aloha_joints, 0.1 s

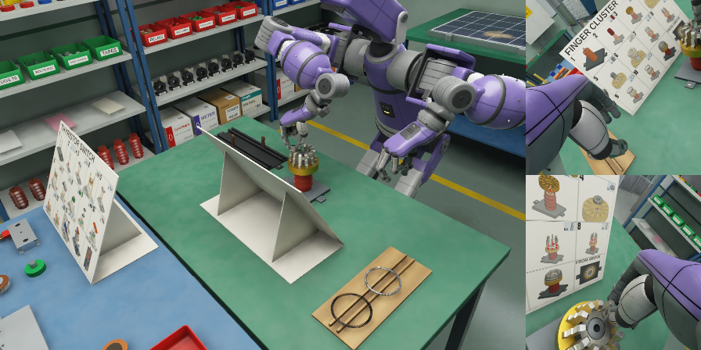R joints 148 8 -107 102 92 -107 148, 476 -20 162, 1 -3 -100, 49 -87 3, 2, tips 16 34 124, 16 58 126, 6 45 63, -10 43 56. L joints 149 89 -96 124 94 -70 12, 439 305 204, 1 0 -100, -90 43 -1, 33, tips 15 -22 124, 24 -71 125, 6 -71 125, -10 -40 66. Torso joints 337. Base. Camera 1175 740 794, -49 -65 -58, -76 64 -7
[2.592, 1.559, -1.677, 2.168, 1.646, -1.214, 0.203, 0.35, 0.015, -0.022, 0.124, 0.024, -0.071, 0.125, 0.006, -0.071, 0.125, -0.010, -0.040, 0.066, 2.575, 0.138, -1.861, 1.780, 1.612, -1.860, 2.575, 0.03, 0.016, 0.034, 0.124, 0.016, 0.058, 0.126, 0.006, 0.045, 0.063, -0.010, 0.043, 0.056, 0.337, 0.000, 0.000, 0.000]

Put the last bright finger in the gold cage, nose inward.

[2.593, 1.560, -1.677, 2.169, 1.647, -1.214, 0.203, 0.35, 0.015, -0.022, 0.124, 0.024, -0.071, 0.125, 0.006, -0.071, 0.125, -0.010, -0.040, 0.066, 2.563, 0.140, -1.869, 1.788, 1.602, -1.853, 2.584, 0.03, 0.016, 0.033, 0.124, 0.016, 0.059, 0.126, 0.006, 0.045, 0.063, -0.010, 0.042, 0.056, 0.337, 0.000, 0.000, 0.000]
